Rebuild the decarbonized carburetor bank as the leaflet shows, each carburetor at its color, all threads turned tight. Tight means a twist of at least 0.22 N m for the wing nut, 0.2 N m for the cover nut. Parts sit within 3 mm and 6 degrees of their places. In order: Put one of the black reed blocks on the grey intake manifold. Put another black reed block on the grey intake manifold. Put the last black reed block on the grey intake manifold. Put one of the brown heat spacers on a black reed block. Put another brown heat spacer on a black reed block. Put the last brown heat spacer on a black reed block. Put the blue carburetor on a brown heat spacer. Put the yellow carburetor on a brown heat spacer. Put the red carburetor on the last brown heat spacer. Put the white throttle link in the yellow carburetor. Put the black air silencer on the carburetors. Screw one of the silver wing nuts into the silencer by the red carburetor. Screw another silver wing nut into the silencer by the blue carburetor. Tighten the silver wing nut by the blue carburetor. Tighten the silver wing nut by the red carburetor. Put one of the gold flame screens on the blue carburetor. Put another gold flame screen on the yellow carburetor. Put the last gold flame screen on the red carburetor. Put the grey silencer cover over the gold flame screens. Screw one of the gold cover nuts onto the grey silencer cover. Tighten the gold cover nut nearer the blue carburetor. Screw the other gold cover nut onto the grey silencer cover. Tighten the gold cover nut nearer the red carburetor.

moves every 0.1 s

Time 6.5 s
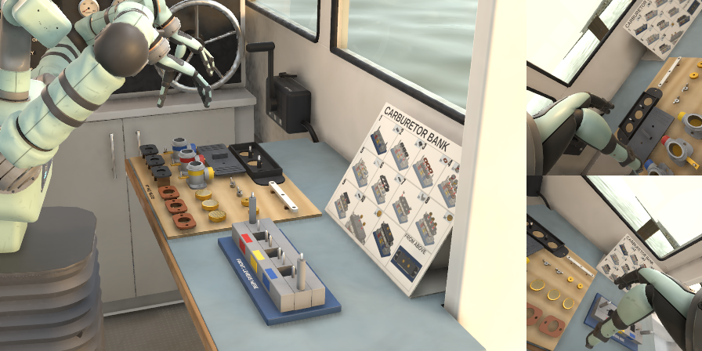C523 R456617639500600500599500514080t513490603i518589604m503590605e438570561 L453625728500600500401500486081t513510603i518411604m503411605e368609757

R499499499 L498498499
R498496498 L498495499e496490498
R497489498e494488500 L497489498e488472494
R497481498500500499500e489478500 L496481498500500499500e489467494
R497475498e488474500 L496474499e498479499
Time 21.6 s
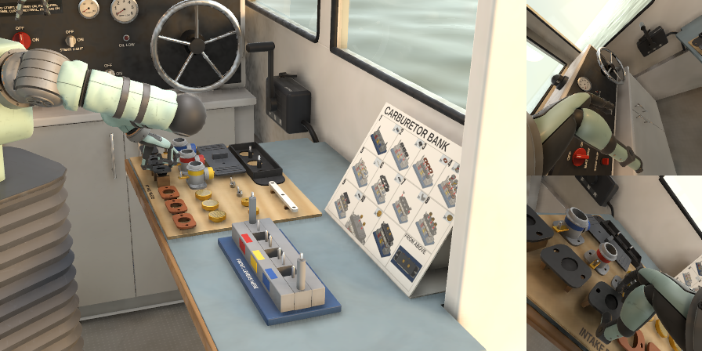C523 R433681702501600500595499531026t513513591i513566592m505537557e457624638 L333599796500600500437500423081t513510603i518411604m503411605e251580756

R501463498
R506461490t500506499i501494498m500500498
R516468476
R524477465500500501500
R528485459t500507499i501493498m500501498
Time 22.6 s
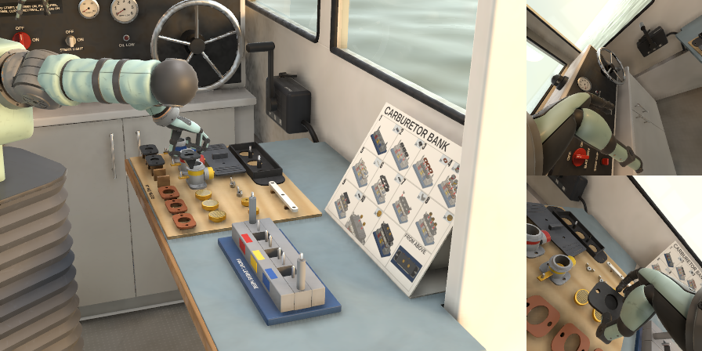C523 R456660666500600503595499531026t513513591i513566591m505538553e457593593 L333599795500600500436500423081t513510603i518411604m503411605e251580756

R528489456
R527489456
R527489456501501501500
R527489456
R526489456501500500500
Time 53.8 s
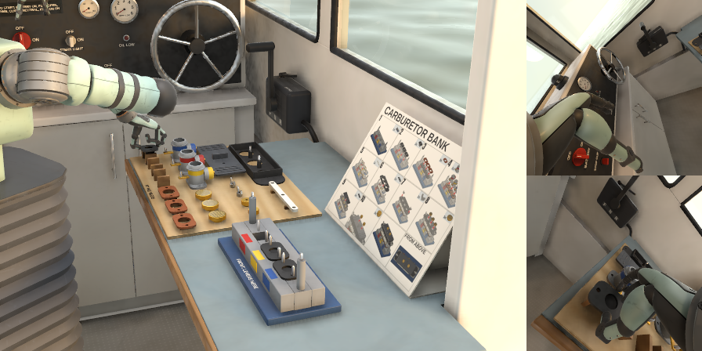C523 R419682742500600500595500531025t514513591i514566591m505537557e438624673 L333599796500600500437500423081t513510603i518411604m503411605e251580756

R500461498t499505499i500494499m500501498
R506460487
R516469471t500506499i501493499m500500498
R524479459501501501500t500506499i501493498m500500498
R528486453
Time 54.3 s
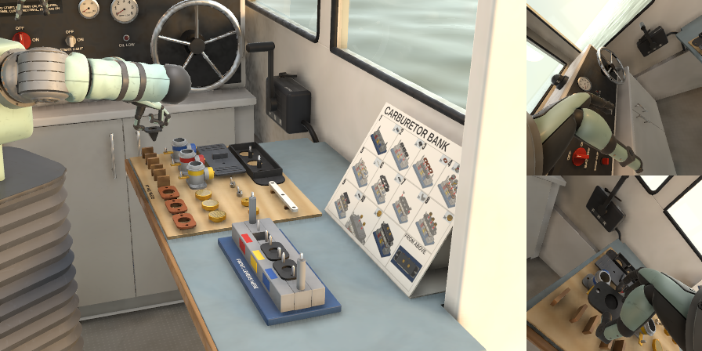C523 R425666732500600502595500531026t513513591i513566592m505537555e449614664 L332599796500600500436500423081t513510603i518411604m503411605e251580756

R528489452500500500500
R527490452500500500500
R527490452
R528491452500500500500
R528491452
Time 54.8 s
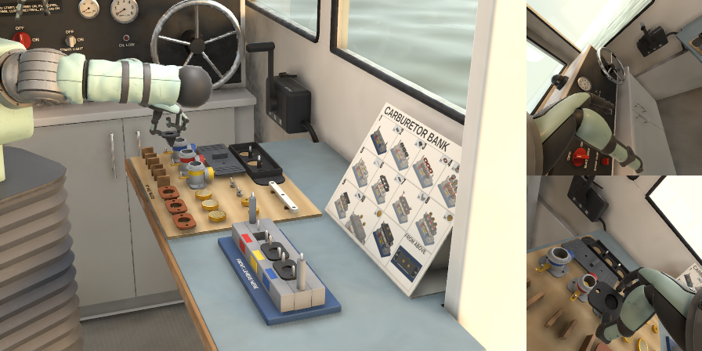C523 R440661706499600504595500531026t513513591i513566591m505537554e461608636 L333599796500600500437500423081t513510603i518411604m503411605e251580756

R528490452500500500500
R528490452
R528491452501500501500
R528491452
R527490453
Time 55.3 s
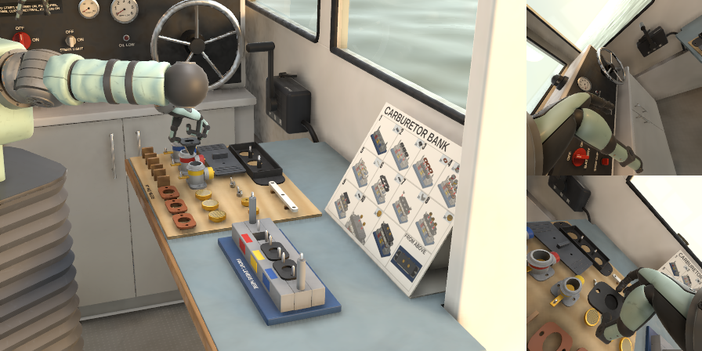C523 R456656680498600505595500532026t513513591i513566591m505537554e460596601 L333599795500600500436500423081t513510603i518411604m503411605e251580756

R527489454500500500500
R527489453501500500500
R527490453
R527490453
R527490453
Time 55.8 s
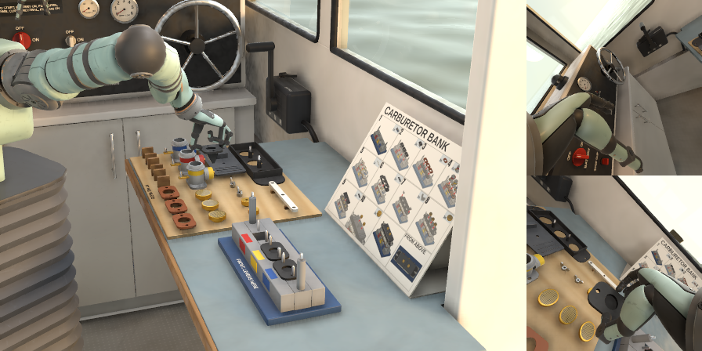C523 R470651654498600506595500532026t513513591i513566591m505537554e442573578 L333599795500600500437500423081t513510603i518411604m503411605e251580756

R526490454501500501500
R527489454
R527489454501501500500
R526490453501500500500e479483496
R526491453501500501500e485484501
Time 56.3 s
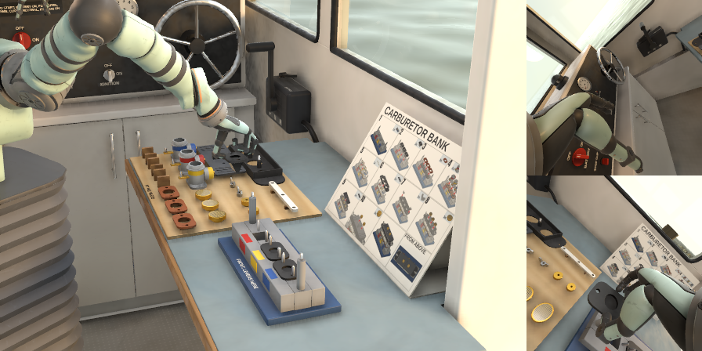C523 R485646628497600508595500532026t513513591i513566591m505537554e426558572 L333599795500600500437500423081t513510603i518411604m503411605e251580757

R526497455501500500500e494489506
R524509459e505500505
R521524464e514514499
R517535470500500500500e519524495
R512537480e522521503
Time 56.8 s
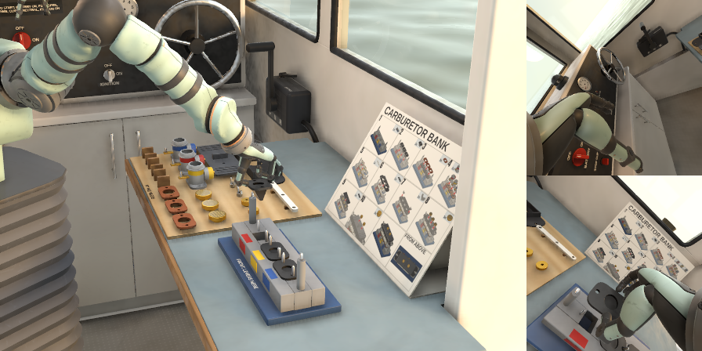C523 R497656607497599510595500531026t513513591i513566591m505537554e429561573 L333599795500600500436500423081t513510603i518411604m503411605e251580756

R505532490e524510516
R500527497e522507519
R499522499e517510512
R498519499e511512505
R499511498e506508501
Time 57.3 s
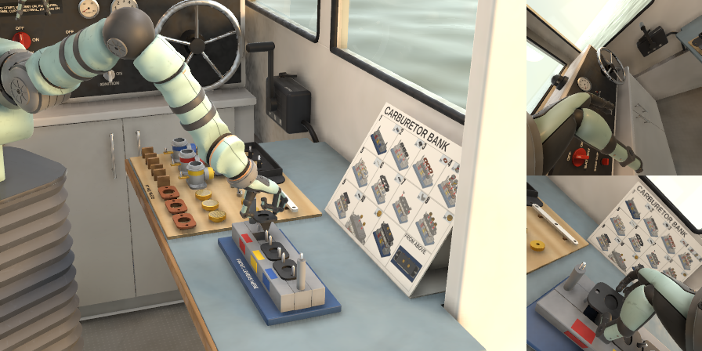C523 R499671605497600509595500531026t513513591i513566591m505537554e440568579 L333599795500600500437500423081t513510603i518411604m503411605e251580756

Re502503500
hold
hold
hold
hold
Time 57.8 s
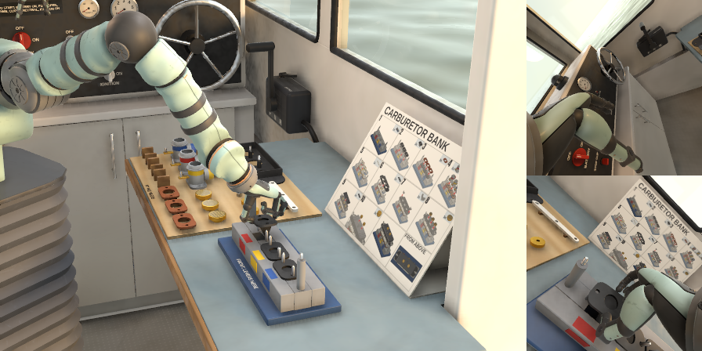C523 R499672604497600509595500531026t513513591i513566591m505537554e440568579 L333599795500600500437500423081t513510603i518411604m503411605e251580756

hold
R498498501
R497498501
hold
hold
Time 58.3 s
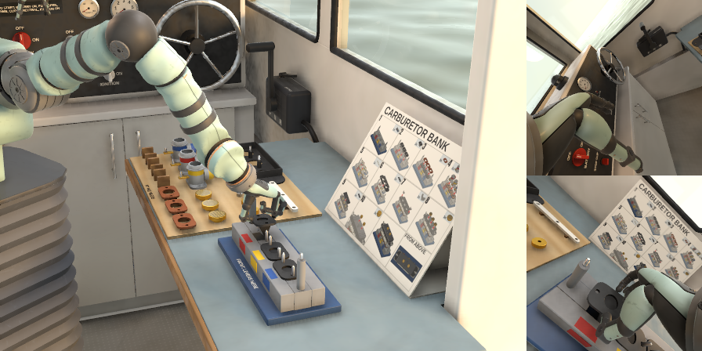C523 R499672605497600509595500531026t513513591i513566591m505537554e440568579 L333599795500600500437500423081t513510603i518411604m503411605e251580756

R499498500
hold
hold
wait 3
R500498499505499501500
R500498498508499502500
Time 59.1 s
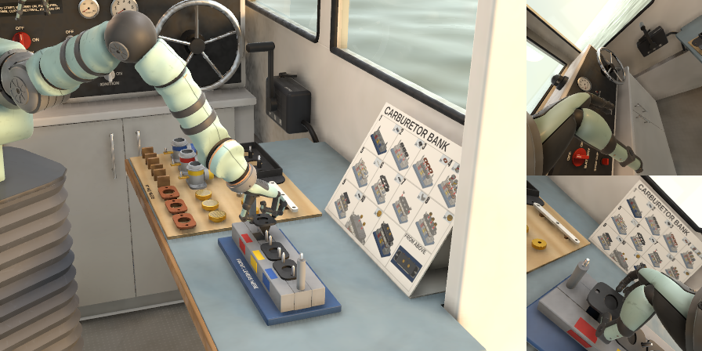C523 R499672605496599512595500532026t513513591i513566591m505537554e440569577 L333599795500600500436500423081t513510603i518411604m503411605e251580756

R499500498509500502500
R498500498508500503500
R498499500505499502500
R499499500
R499501500
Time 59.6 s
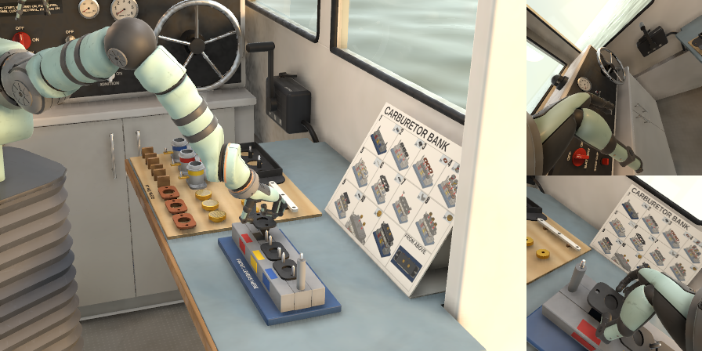C523 R499673605493597523594499533026t513513591i513566591m505537554e440571577 L333599795500600500437500423081t513510603i518411604m503411605e251580756

R499502499
R499504499
R499506499
R499507499
R499508500
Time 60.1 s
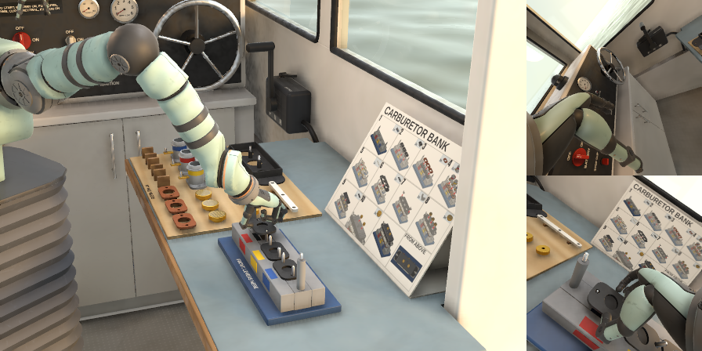C523 R499676605493597523594499533026t513513591i513566591m505537554e441574576 L333599795500600500437500423081t513510603i518411604m503411605e251580756

R499509500
R499509500
hold
R499500499
R499498499
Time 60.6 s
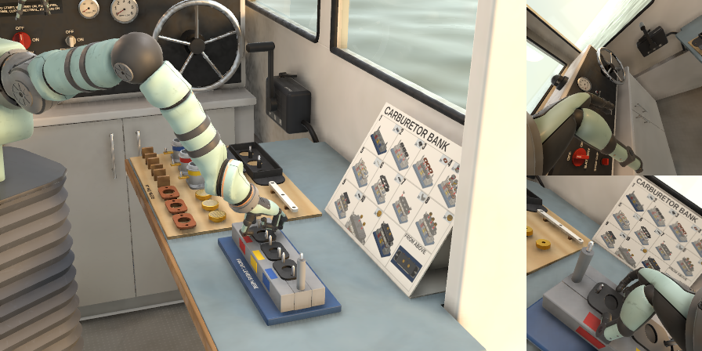C523 R499680605493597523594499533026t513513591i513566591m505537554e443577576 L333599795500600500437500423081t513510603i518411604m503411605e251580756

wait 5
R499498499
hold
hold
Rt500505499i501495499m500500499
Rt500502500i500498500
Rt500499500i500501500m500500501
Rt499498500i500502500m500500501
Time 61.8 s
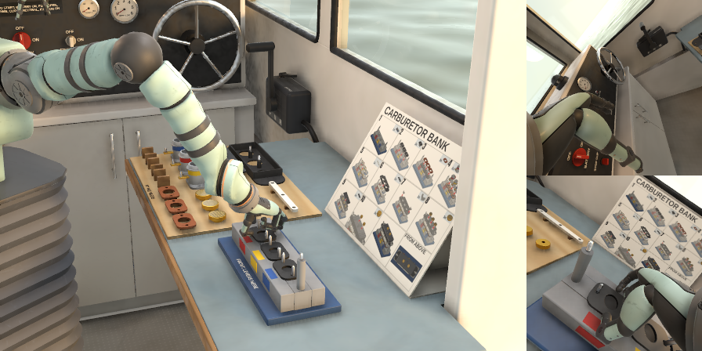C523 R499680605493597523594499533026t513513591i513566592m505537553e443577576 L333599795500600500437500423081t513510603i518411604m503411605e251580756

Ri500503500
Rt500494503i500506503m500499503
Ri499505503m500500505
R499499499m500500505
Rm500500505
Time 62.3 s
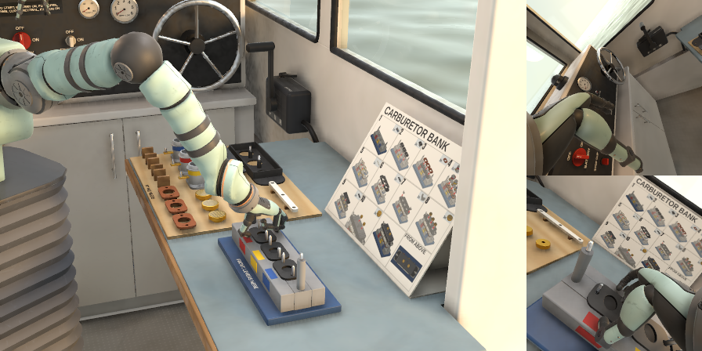C523 R499680605493597523594499533035t513507594i513572594m505537558e443577576 L333599795500600500437500423081t513510603i518411604m503411605e251580756

hold
Rm500500503
hold
hold
R499486500
R497473501
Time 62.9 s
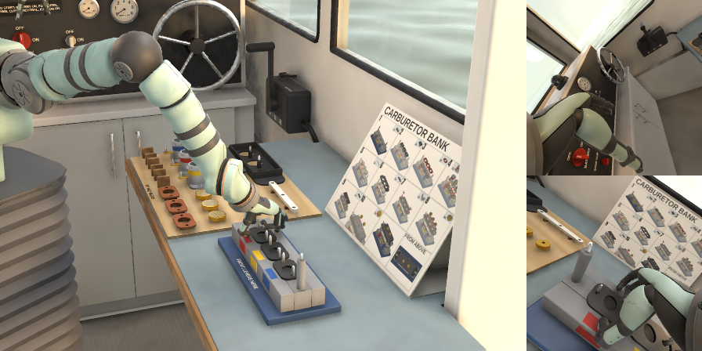C523 R499678605493597523595499533036t513506594i512572594m505537562e442575576 L333599795500600500437500423081t513510603i518411604m503411605e251580756

R491463505499500500500
R485457510498500500500
R478455516498500499500
R473459520497500498500
R470474521497500499500
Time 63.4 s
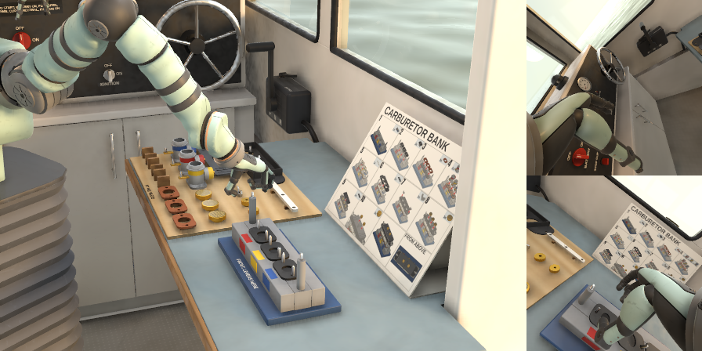C523 R491657611495598519595499532036t513506594i512572594m505537562e430557578 L333599795500600500437500423081t513510603i518411604m503411605e251580757

R470489521497500500500e497470536
R472497521496500499500e502477542
R471509524496500499500
R468523526496500499500
R467531525496500499500e525514537
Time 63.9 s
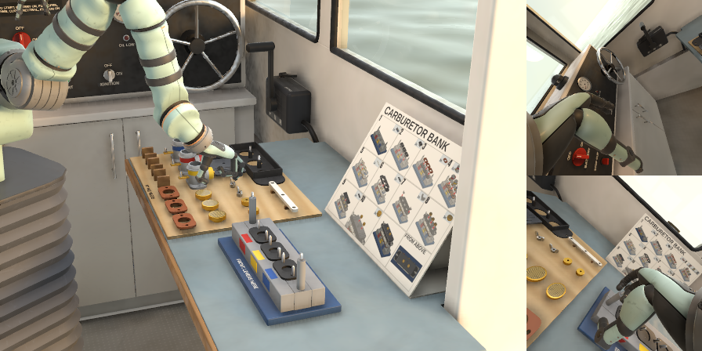C523 R474659624497599511595499532036t513506594i512572594m505537562e434547602 L333599795500600500437500423081t513510603i518411604m503411605e251580757

R467533523496500499500e526524520
R467533522496500499500e527531508
R468531521496500499500e527538499
R473527518496500499500e523538500
R479523515497500499500e518532515
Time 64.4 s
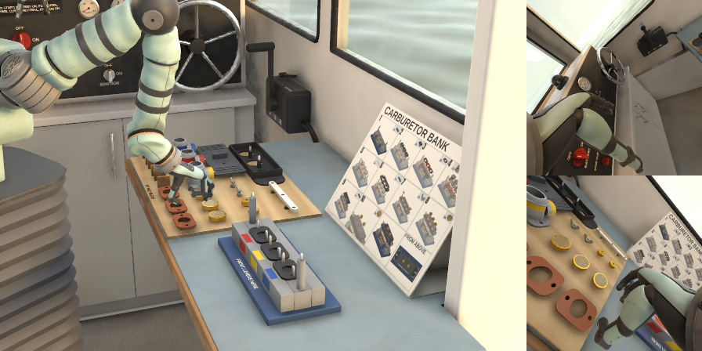C523 R457677636500600502595500531036t513506594i512572594m505537562e449564608 L333599795500600500437500423081t513510603i518411604m503411605e251580756

R485519512e512526523
R490514509500499500500e506516532
R494507504e501508527
hold
hold
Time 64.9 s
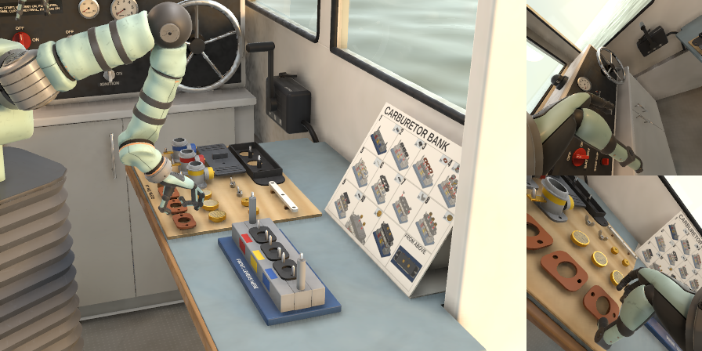C523 R453684640500600500595500532036t513506594i512572594m505537562e452572621 L333599796500600500437500423081t513510603i518411604m503411605e251580756

R500499498
hold
hold
hold
hold
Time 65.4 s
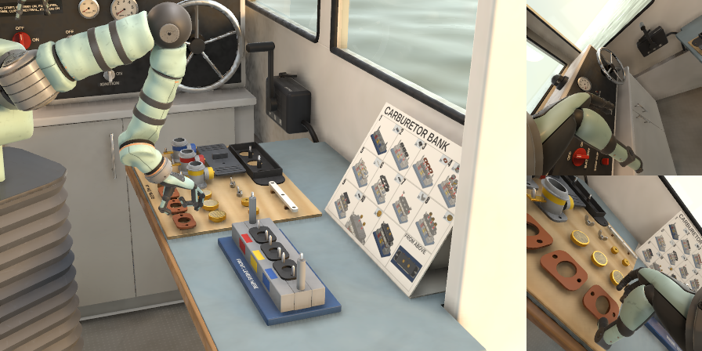C523 R453684640500600501595500532036t513506594i512572594m505537562e452572621 L333599795500600500437500423081t513510603i518411604m503411605e251580756

hold
R500499499
hold
hold
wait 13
R503492500500497500500e498493487
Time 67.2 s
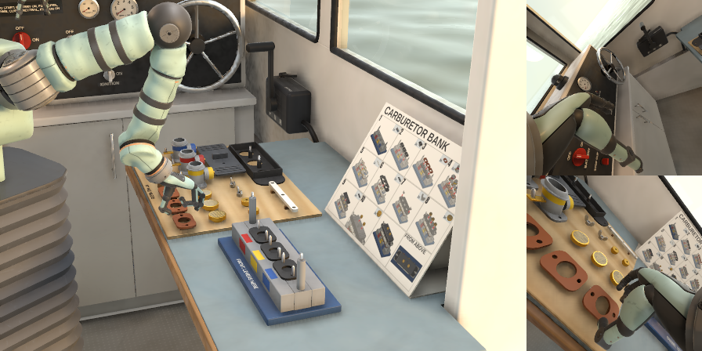C523 R453684640500600501595500532036t513506594i512572594m505537562e452572621 L333599795500600500437500423081t513510603i518411604m503411605e251580756

R508484502500493500500e495485473
R511478503500490500500e491478470
R513473503500487500500e485473477
R514471504500486500500
R514472505500487500500
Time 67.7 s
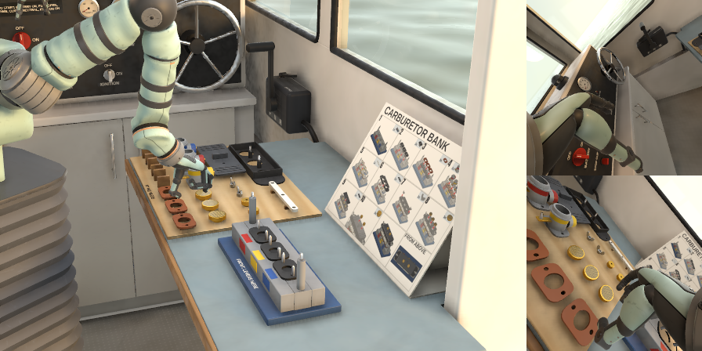C523 R459672642499600500586500550036t513506594i512572594m505537562e445559608 L333599795500600500437500423081t513510603i518411604m503411605e251580756

R512475504500489500500
R510479503500490499500
R508483502500492499500
R506487501500495500500
R503493500
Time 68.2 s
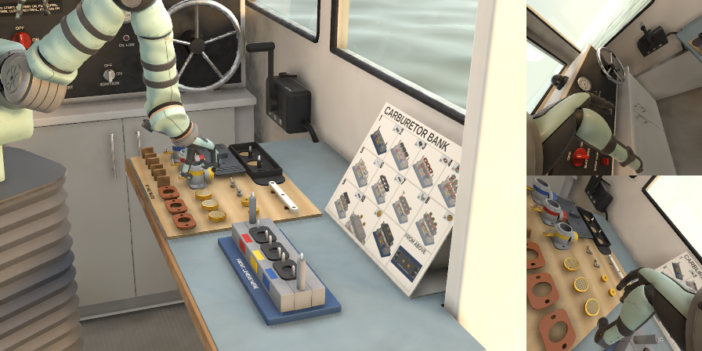C523 R465662644500600500577500564036t513506594i512572594m505537562e438550604 L333599795500600500437500423081t513510603i518411604m503411605e251580756

R501497499500499500500
hold
hold
R499499500
R495500502501499501500e501501502
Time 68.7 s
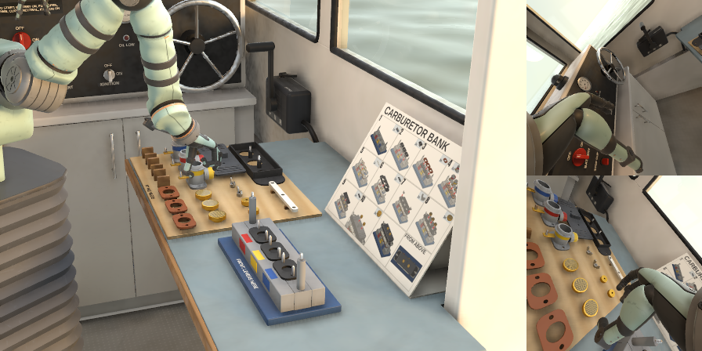C523 R465662644500600500576500565036t513506594i512572594m505537562e438550603 L333599795500600500437500423081t513510603i518411604m503411605e251580756

R487502507503497506500e503504497
R477505514506494512500e506510488
R466506520509490517500e509517480
R455505523510487521500e511524474
R448501523510484524500e511530469
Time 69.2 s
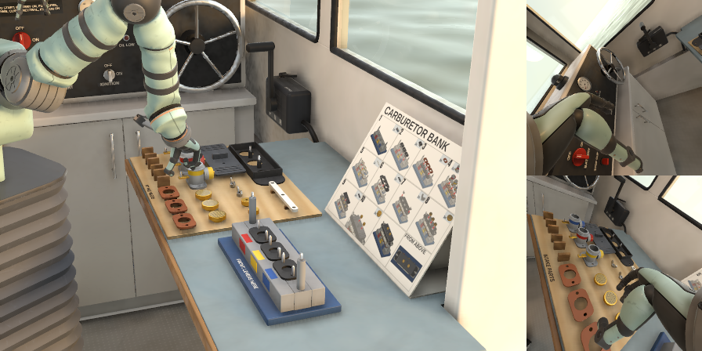C523 R449664654474596510565509576036t513506594i512572594m505537562e441556596 L333599795500600500437500423081t513510603i518411604m503411605e251580756

R445497519508481524500
R447495512505479521500e509547461
R455494505502479517500e507555460
R469498499498482509500e503561463
R485503496495486500500e499566468
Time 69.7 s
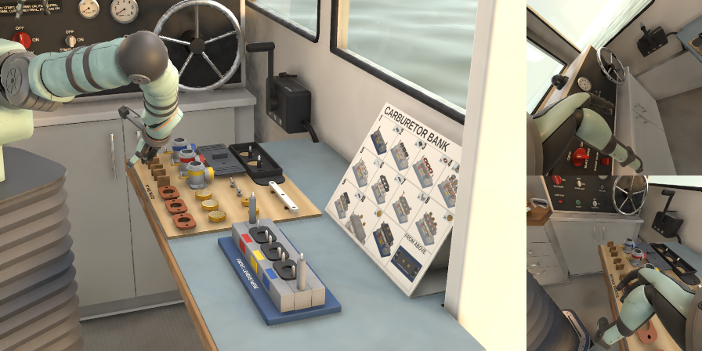C523 R423663660442581500528520594036t513506594i512572594m505537562e445581577 L333599795500600500437500423081t513510603i518411604m503411605e251580756

R505507495493494492500e493567472
R522509497492503485500e488569478
R537509497492513480500e484565485
R548505497493521478500e482560492
R553500493494528477500e480556497
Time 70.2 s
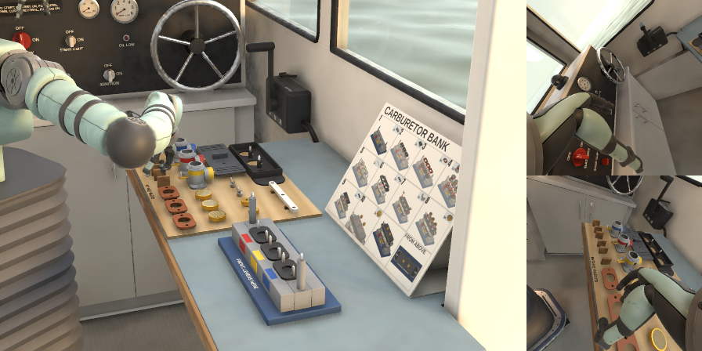C523 R438668658465593493546524585036t513506594i512572594m505537562e438617567 L333599795500600500437500423081t513510603i518411604m503411605e251581757

R552496488496532478500e478551501
R548493483498533481500e478545503
R541492479499531484500e481536507
R532493479499527487500e484529506
R522494482499521490500e488521506
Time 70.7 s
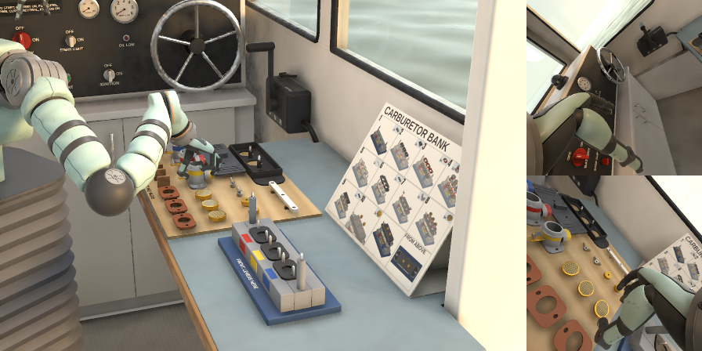C523 R464665648494600500590505542036t513506594i512572594m505537562e426640569 L333599795500600500437500423081t513510603i518411604m503411605e251580757

R512495488499513494500e493512504
R505497494499506497500e498505502
hold
R499498500
hold
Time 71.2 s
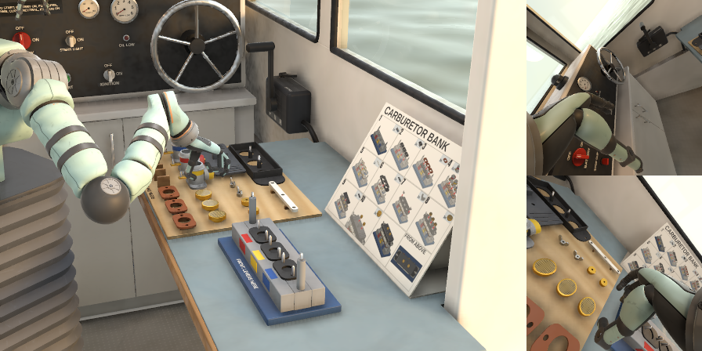C523 R468664645500600500595500531036t513506594i512572594m505537562e425644570 L333599795500600500437500423081t513510603i518411604m503411605e251581757

hold
hold
R493507497
R485516494
R479523492
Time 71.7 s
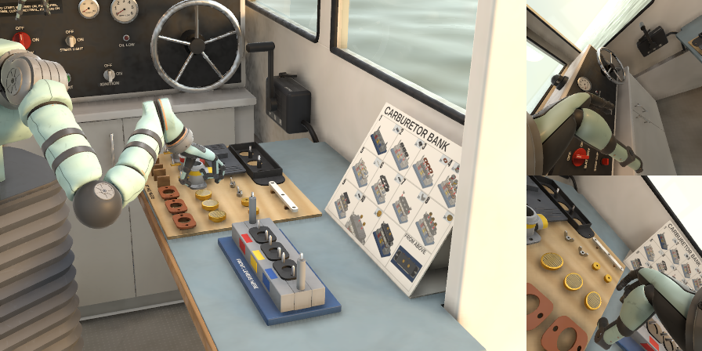C523 R464670644500600499595500531036t513506594i512572594m505537562e421645569 L333599795500600500437500423081t513510603i518411604m503411605e251581757

R476527491
R478527492
R481524494
R487519495
R492514496
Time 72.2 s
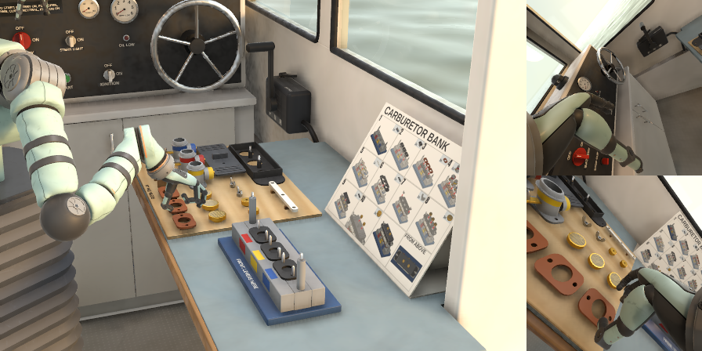C523 R454683641500600500595500531036t513506594i512572594m505537562e406650564 L333599795500600500437500423081t513510603i518411604m503411605e251581757

R497508498
R499502499
hold
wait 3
R500498500
hold
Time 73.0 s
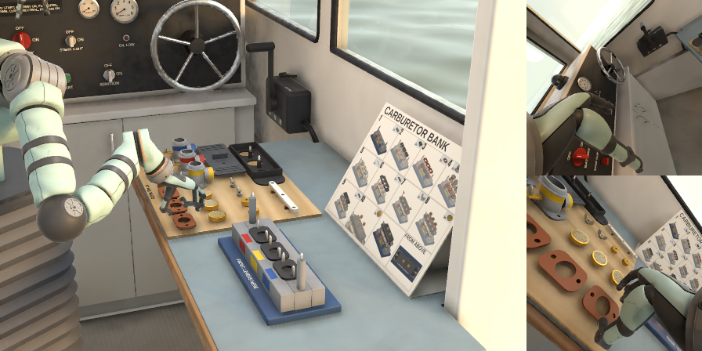C523 R453684641500600500595500531036t513506594i512572594m505537562e405650564 L333599795500600500437500423081t513510603i518411604m503411605e251581757

R500498499
hold
R500499499
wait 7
R499506500501500500500
R499513500
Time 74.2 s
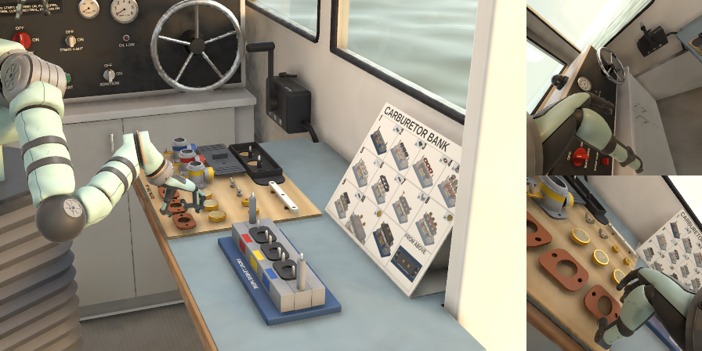C523 R453687641500600500595500531036t513506594i512572594m505537562e404650564 L333599795500600500437500423081t513510603i518411604m503411605e251581757

R500513499
R500511499500499499500
R500506499
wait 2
Rt500502498i501497497
Rt500504497i501495497
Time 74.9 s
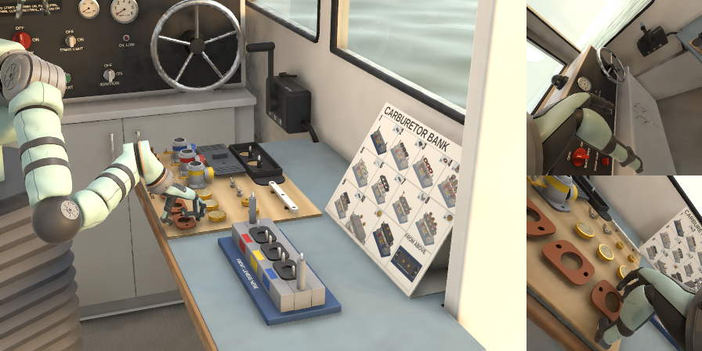C523 R453691641501600500595499532035t513507594i513571594m505537562e402651564 L333599795500600500437500423081t513510603i518411604m503411605e251581757

Rt500504497
Rt500505498i500496499
Ri500495500
Rt500506500i500495500
Rt500502500i500499500
Rt500504500i500497499m500500498
Rt500504499m500500497
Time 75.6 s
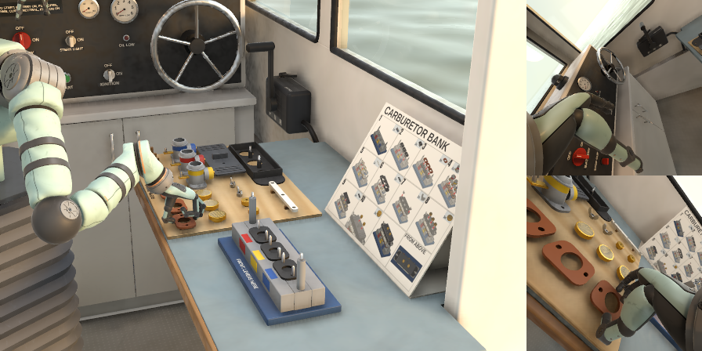C523 R453691641501600500595499532026t513512591i513566592m505537562e402651564 L333599795500600500437500423081t513510603i518411604m503411605e251581757

Ri501496499
Rt501504499m500500497
hold
Rm500500497
R500498499
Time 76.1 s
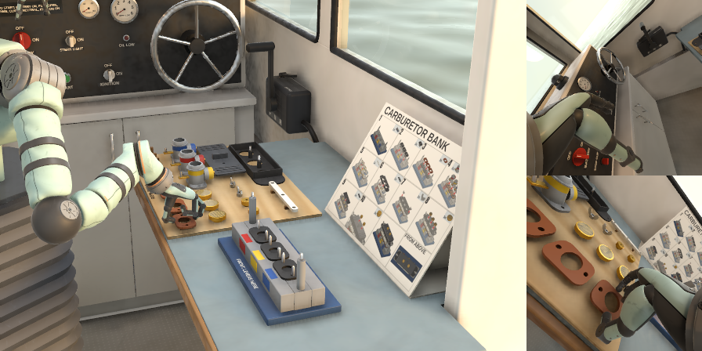C523 R453690640501600500595499532026t514513591i514566591m505537557e402651564 L333599795500600500437500423081t513510603i518411604m503411605e251581757

R500492499
R501484498
R508476491t499505499i500494498m500500499
R515473481501500500500
R522476471t500506499i501493498m500500498
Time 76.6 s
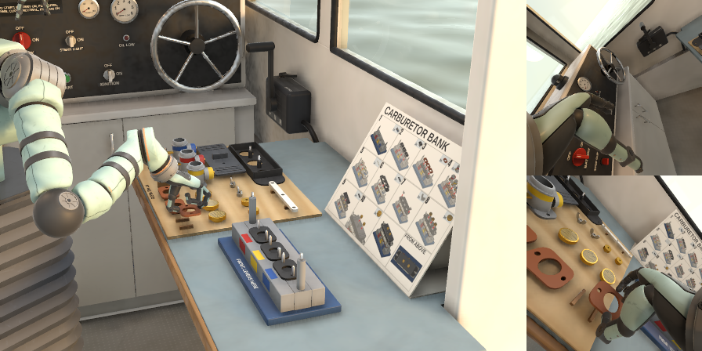C523 R458680635500600501595499532026t513513591i513566591m506537556e405646560 L333599795500600500437500423081t513510603i518411604m503411605e251581757

R528480464501500501500
R530484462
R531486461501500500500m500501498
R531488461502500500500
R531488461
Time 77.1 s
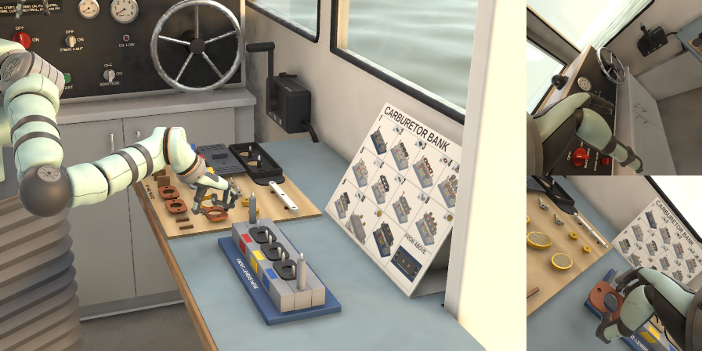C523 R475673614498600504595500532026t513513591i514566591m506538553e403630550 L333599795500600500437500423081t513510603i518411604m503411605e251581756

R531488461501501499500
R531489461501501499500
R531490461501500500500
R531491461501500500500e505493499
R531494460501500500500e510498503
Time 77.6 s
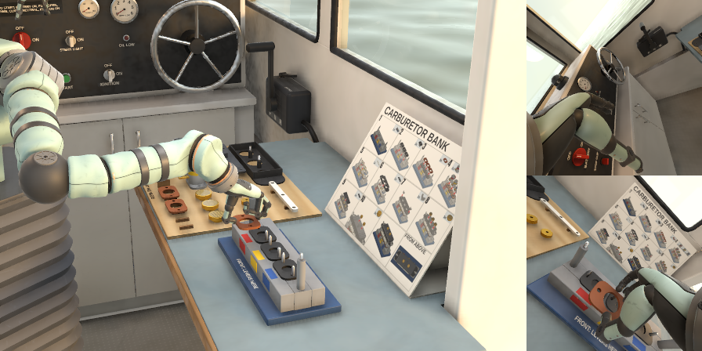C523 R492668592498600507595499532026t513513591i514566591m506538553e405623548 L333599795500600500437500423081t513510603i518411604m503411605e251580756

R531497460501500500500e511500504
R530498462e515501506
R529500464500500500500e518504509
R525503468501500500500e518505510
R520505474
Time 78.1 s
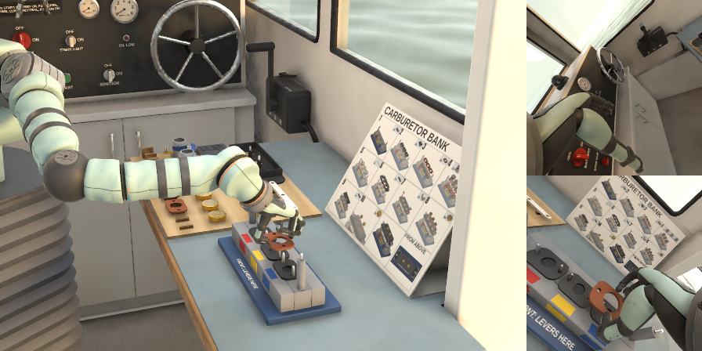C523 R508668572498599510595499532026t513513591i514566591m506538553e414623552 L333599795500600500437500423081t513510603i518411604m503411605e251580756

R514508482
R508510490
R503506496
hold
hold
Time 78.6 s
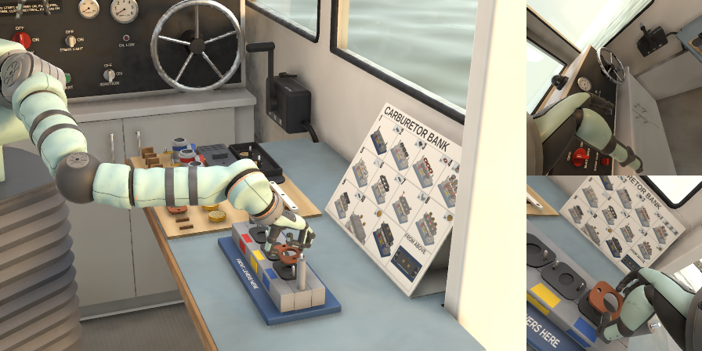C523 R511672568498600509595499532026t513513591i514566591m506538553e418626555 L333599795500600500437500423081t513510603i518411604m503411605e251581757

hold
hold
R498499500
hold
hold
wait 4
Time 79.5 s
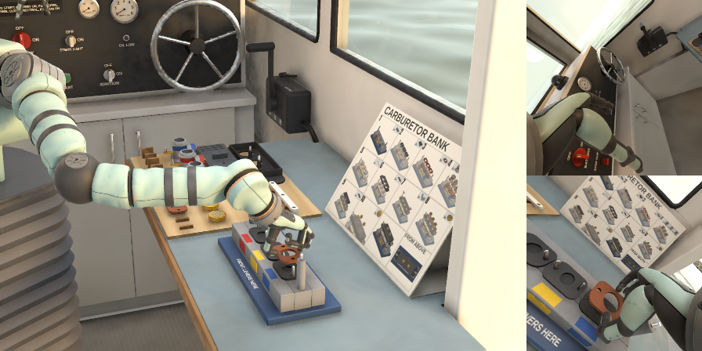C523 R511672568498600509595499532026t513513591i514566591m506538553e418626554 L333599795500600500437500423081t513510603i518411604m503411605e251581757

R500499501502500501500
R500501501504499502500
R500503501
R499505500500500500500
R499507499
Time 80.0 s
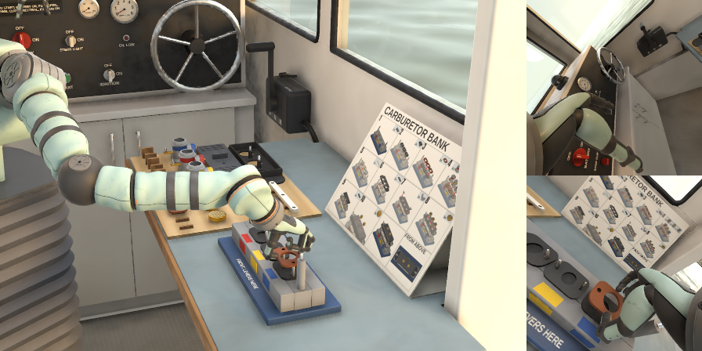C523 R511674568496599512595500532026t513513591i514566591m506538553e419627556 L333599795500600500437500423081t513510603i518411604m503411605e251581757

R499507500
R499509500
R499510500
R499506500
R499501500
